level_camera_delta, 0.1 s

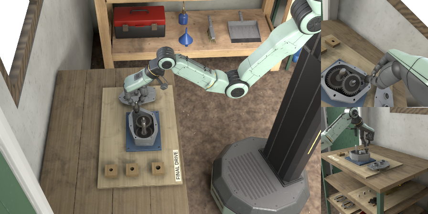R -103 1226 1052, -2 100 -1, -100 -2 -5, 0, tips 19 43 148, 22 68 150, 8 54 76, -14 52 67. Camera 1371, 0 77 64, 100 0 0

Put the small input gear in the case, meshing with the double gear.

R500521500500498500501t502512497i502488496m500500500r500500500
